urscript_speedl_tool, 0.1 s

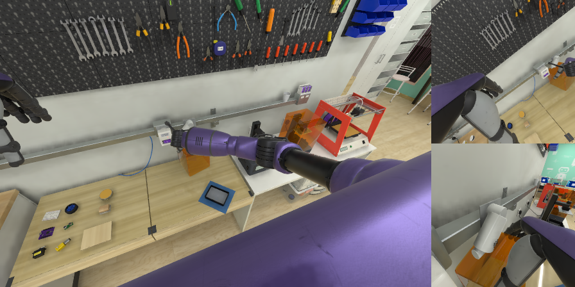R -155 834 864, -27 88 38, 82 0 58, 168, tips 26 -30 209, 36 188 215, 7 187 217, -22 189 210, -49 191 173. L -542 321 373, 0 100 0, 36 0 -93, 168, tips 26 19 216, 37 -182 218, 7 -183 219, -22 -184 213, -49 -181 180. Camera 1787, 0 69 72, 100 -1 0

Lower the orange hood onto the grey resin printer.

speedl(in_tool([0.000, 0.000, 0.000, 0.00, 0.00, 0.00]), a=5) # right
rq_move(0) # right
set_thumb([0.000, 0.010, 0.008]) # right
set_index([0.000, 0.035, -0.025]) # right
set_middle([0.000, -0.014, 0.000]) # right
set_ring([0.002, -0.016, 0.001]) # right
set_little([0.000, 0.000, 0.000]) # right
speedl(in_tool([0.000, 0.000, 0.000, 0.00, 0.00, 0.00]), a=5) # left
rq_move(0) # left
set_thumb([0.000, 0.000, 0.000]) # left
set_index([0.000, 0.000, 0.000]) # left
set_middle([0.000, 0.000, 0.000]) # left
set_ring([0.000, 0.000, 0.000]) # left
set_little([0.000, 0.000, 0.000]) # left
